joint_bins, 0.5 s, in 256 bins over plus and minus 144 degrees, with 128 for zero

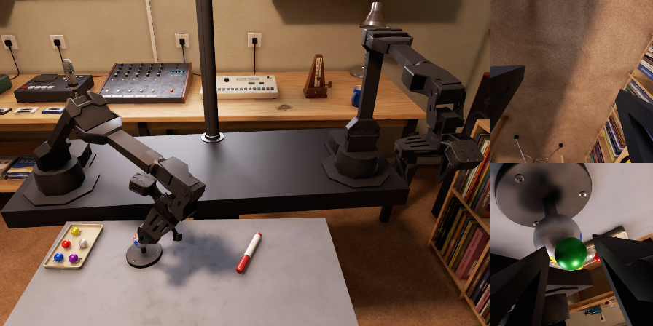R joints 53 47 59 -15 112 167, 355 -163 82, -18 -64 -75, 92 -38 10, 32. L joints 2 -5 100 -4 84 2, 396 473 233, 1 6 -100, 0 100 6, 66. Camera 977 30 682, -84 7 -54, 8 100 -1

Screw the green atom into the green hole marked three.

128 128 126 128 129 127 152 128 128 128 128 128 128 255
